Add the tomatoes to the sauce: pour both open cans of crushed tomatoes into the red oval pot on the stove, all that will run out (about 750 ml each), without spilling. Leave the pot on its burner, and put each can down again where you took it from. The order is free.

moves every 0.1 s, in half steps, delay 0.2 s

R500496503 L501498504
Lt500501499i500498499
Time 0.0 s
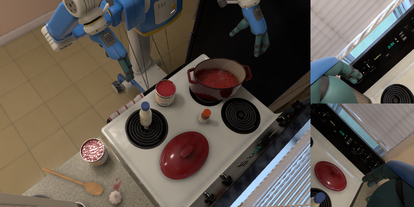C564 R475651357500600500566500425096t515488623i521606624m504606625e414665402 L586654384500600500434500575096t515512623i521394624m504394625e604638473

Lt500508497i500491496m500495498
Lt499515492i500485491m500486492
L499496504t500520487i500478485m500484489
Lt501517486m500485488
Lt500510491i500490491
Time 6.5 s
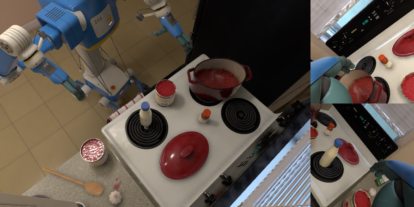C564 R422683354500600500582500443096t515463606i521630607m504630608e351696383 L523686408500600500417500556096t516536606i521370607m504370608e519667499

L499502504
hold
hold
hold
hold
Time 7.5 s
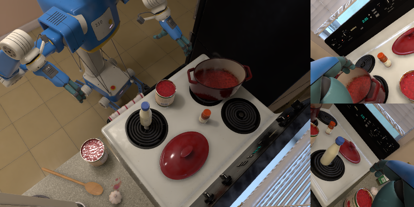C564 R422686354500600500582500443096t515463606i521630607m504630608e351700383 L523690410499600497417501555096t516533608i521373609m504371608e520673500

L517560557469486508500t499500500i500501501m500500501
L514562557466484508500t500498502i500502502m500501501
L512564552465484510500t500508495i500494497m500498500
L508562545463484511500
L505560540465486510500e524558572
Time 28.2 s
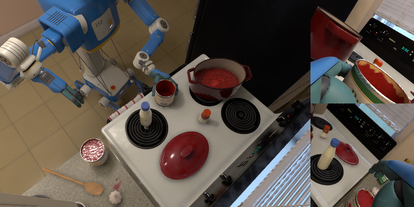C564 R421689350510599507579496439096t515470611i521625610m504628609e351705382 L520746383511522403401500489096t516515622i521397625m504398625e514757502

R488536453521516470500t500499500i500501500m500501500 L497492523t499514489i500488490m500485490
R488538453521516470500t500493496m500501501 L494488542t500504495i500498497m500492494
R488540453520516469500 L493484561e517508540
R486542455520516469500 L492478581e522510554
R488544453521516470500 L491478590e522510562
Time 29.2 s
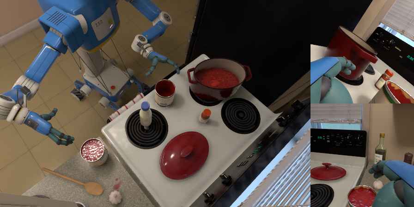C564 R417710326562572531555488417096t515466609i521626610m504627611e352736384 L518740408511522403401500489096t515533608i521373609m504372611e520760520

R489560449521516470500 L500496506
R489564449521514470500
R488566450521514470500
R488568450521516470500
R490568450520516472500
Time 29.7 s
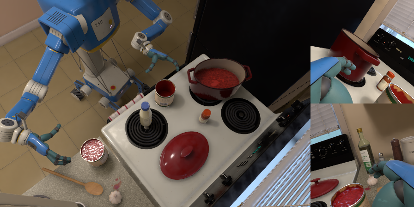C564 R415726311584543533540493408096t515466609i521626610m504627611e358751388 L517740410511522403401500489096t515533608i521373609m504372611e521761522

R492560458517514475500
R495548466514512480500
R494530477509508486500
R496518487506504492500 L499496504
hold
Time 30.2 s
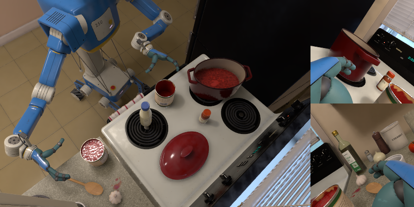C564 R414739301593522528529500404096t515466609i521626610m504627611e363757389 L517740410511522403401500489096t515533608i521373609m504372611e521761522

R499500501500502500500
hold
hold
hold
hold
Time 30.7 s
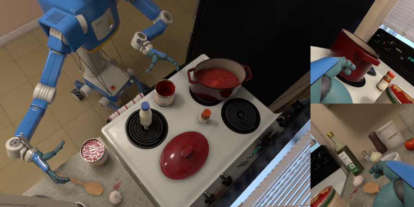C564 R413741299594519527528500404096t515466609i521626610m504627611e365758389 L517740410511522403401500489096t515533608i521373609m504372611e521761522

hold
R500492506
hold
R499492504
hold
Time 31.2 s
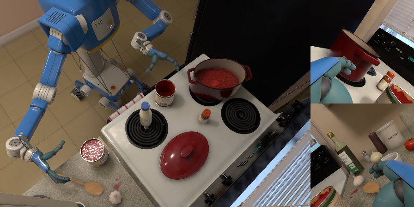C564 R413741300594519527528500404096t515466609i521626610m504627611e364758389 L517740410511522403401500489096t515533608i521373609m504372611e521761522

hold
hold
R507498507
R517498509
R534502514
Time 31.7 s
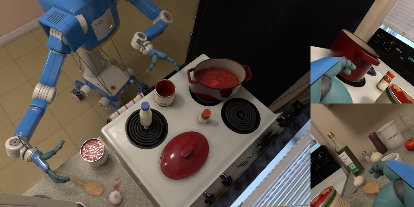C564 R413741300594519527528500404096t515466609i521626610m504627611e364758389 L517740410511522403401500489096t515533608i521373609m504372611e521761522

R549502519e523524509
R561506524
R569506527499500501500t500503503i500498502m500497503
R569506527t500504503m500499501
R566506524t500502502i500495503m500496503
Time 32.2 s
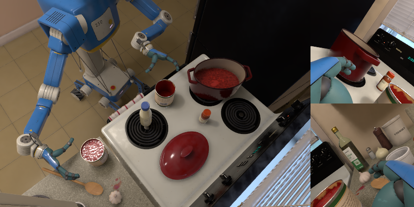C564 R426743304594520527528500404096t515467610i521626610m504627611e368764392 L517740410511522403401500489096t515533608i521373609m504372611e521761522

R555504522500498500500t500503502i500498501m500499500
R544502519t500507504i500494503m500496501
R531500514t500503502i500497503m500496503
R521498510t500502501i500498502
R510498507m500501500
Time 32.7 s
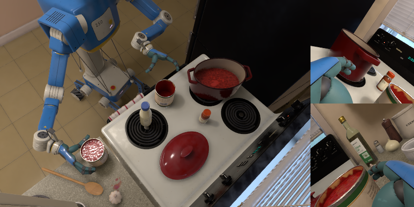C564 R438744308594520528528500404096t515473614i521620614m504623613e372767394 L517740410511522403401500489096t515533608i521373609m504372611e521761522

Rt500510505i500493503m500497501
Rt500500501i500499500m500500501
Rt500503502i500496502m500497502
Rt500494497i500500501m500497503
Rt500505503i500492506m500489507
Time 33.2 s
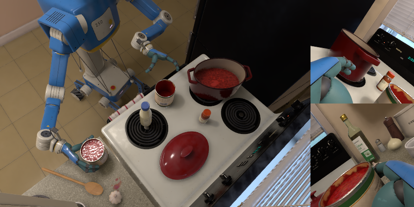C564 R440745309594520528528500404096t515477617i521617616m504620617e372768394 L517740410511522403401500489096t515533608i521373609m504372611e521761522

Rt500509505i500492506m500489507
R500496503t500510506i500489506m500488506
Rt500508504i500498501m500488503
Rt500508503i500501499m500489501
Rt500513502m500488500
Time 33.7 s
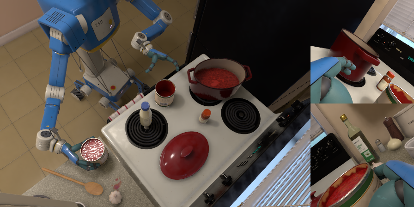C564 R440745309594520528528500404096t515485622i521607623m504604625e372768394 L517740410511522403401500489096t515533608i521373609m504372611e521761522

Rt500506501i501500500m500499500
Rt500507502i500491503m500496501
Rt501517504i499484505m500491501
Rt501526503i499481504m500487500
Ri499485503m500487500
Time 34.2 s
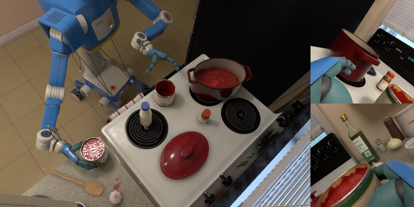C564 R440745309594520528528500404096t515492624i521605624m504602625e373768394 L517740410511522403401500489096t515533608i521373609m504372611e521761522

Rt501531503i500481505m500481499
hold
Ri500480504
Rm500485499
hold
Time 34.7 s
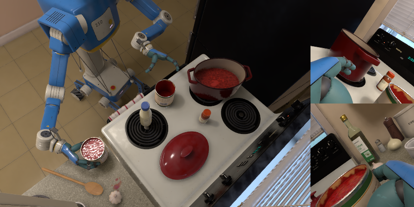C564 R440745309594520528528500404096t514491624i521605624m504599626e373768394 L517740410511522403401500489096t515533608i521373609m504372611e521761522

R500492503
R501486501
R503472503t502533503i499483503m500485499e503492492
R503452506e503488486
R503430509499502499500e500482483
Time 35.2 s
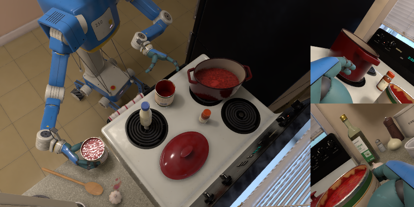C564 R441744309594520528529501404094t513491624i521601625m503599626e373768394 L517740410511522403401500489096t515533608i521373609m504372611e521761522

R504410513500500497500t507533503m502484499e499474479
R508394520500500494500
R515386524500500494500
R527382533500498494500
R534386540
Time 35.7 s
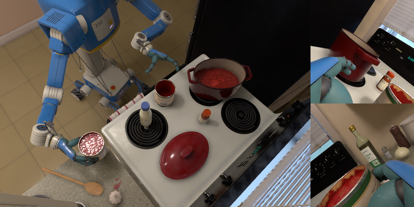C564 R442726311594518528528501404093t512492624i521602625m503599625e372764390 L517740410511522403401500489096t515533608i521373609m504372611e521761522

R544394547500496500500e514464472
R552402553500496500500
R562410560499494499500
R567420565499494499500
R572430570500492500500
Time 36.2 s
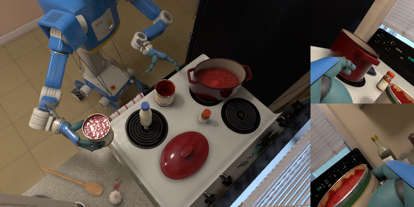C564 R453702320594516530531501405093t513492624i521602625m503599625e374754383 L517740410511522403401500489096t515533608i521373609m504372611e521761523

R577440570500492500500e535476479
R582450571499492499500
R584460571499492499500
R589466573500492500500t506532503
R591472573500492500500e555484488
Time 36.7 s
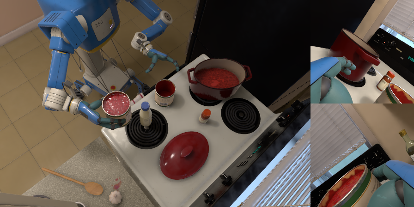C564 R473688337592516536537500407093t513492624i521602625m503599625e381748378 L517740410511522403401500489096t515533608i521373609m504372611e521761522

R593478571500492500500
R594484570499490499500
R594490567499492499500
R596494566500492500500e571496500
R596498563500492500500e578498505
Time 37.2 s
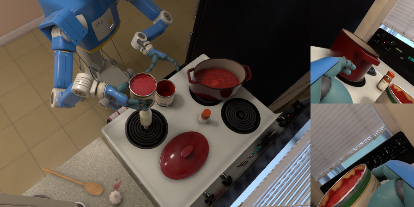C564 R499684355588516544544500410094t514492624i521602625m503599625e397743374 L517740410511522403401500489096t515533608i521373609m504372611e521761522

R599502560500494500500
R600506559499494499500
R599508557499494499500i499484503
R599510554500494500500e578500522
R600514553500496500500e580500527
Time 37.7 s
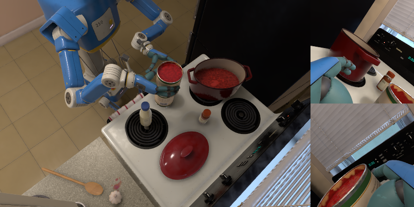C564 R522686368586516549549500413094t514492624i520602625m503599625e412742376 L517740410511522403401500489096t515533608i521373609m504372611e521761522

R601516552500496500500e578498530
R602518549500496500500e575494533
R602520543499496499500
R602522540
R602524537500498500500
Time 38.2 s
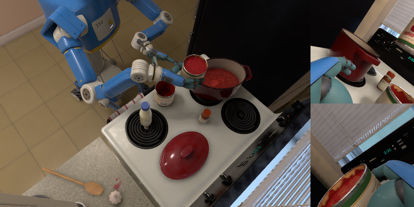C564 R548692380584516553553501415094t514492624i520602625m503599625e431741382 L517740410511522403401500489096t515533608i521373609m504372611e521761522

R603526536500498500500
R597526530
R588524526
R573520520500500500500
R556514515
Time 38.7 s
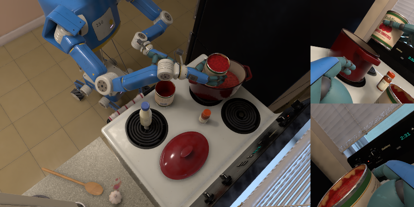C564 R574701388582516554555500417094t514492624i520602625m503599625e448737392 L517740410511522403401500489096t515533608i521373609m504372611e521761522

R540508509
R525502506t504532503i501485504m501483500
R511498503
hold
hold
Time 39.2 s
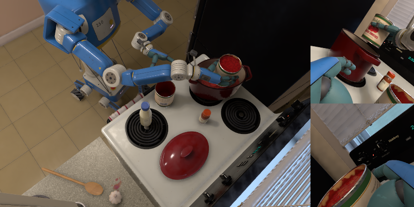C564 R587705391582517555555501417095t514492624i520605624m502599626e457731400 L517740410511522403401500489096t515533608i521373609m504372611e521761522

hold
R494490503
R494490503
R491488503
hold
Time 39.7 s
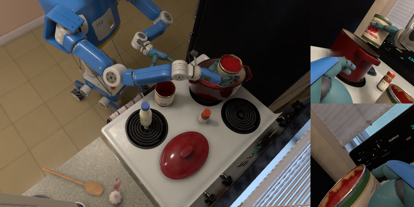C564 R587705391582516554555501417096t513491624i521605624m502599626e458730400 L517740410511522403401500489096t515533608i521373609m504372611e521761522

hold
hold
hold
R494490503496500499500
R494486500490500499500e506496506
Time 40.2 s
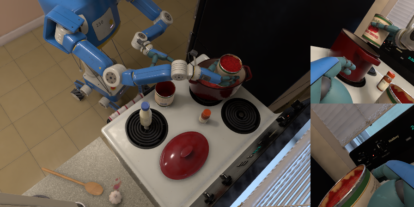C564 R587705391582516554555501417096t513491624i521605624m502599626e458730400 L517740410511522403401500489096t515533608i521373609m504372611e521761522

R494482497482500498500
R496480496475500500500
R494478494467502501500t506533503i499481504
R496478493463502503500t503533503i500477504m502486499
R494480494462500501500
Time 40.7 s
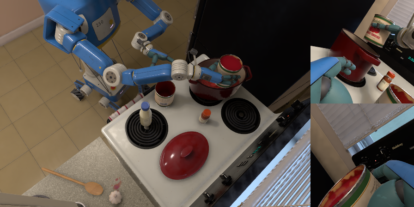C564 R587703389582525551555487417095t513491624i521605625m502599626e458728399 L517740410511522403401500489096t515533608i521373609m504372611e521761522

R496480496465500498500
R494482497467500498500
R496484499469500497500
R494486500472500497500
R494486500472500497500
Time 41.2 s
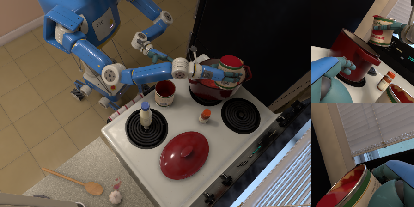C564 R587702387583538542555465424093t512492624i521601625m503599626e457724398 L517740410511522403401500489096t515533608i521373609m504372611e521761522

R493488501472500497500
R493488501475500497500
R493490501475500497500
R494492500475500497500
R496492499475500497500
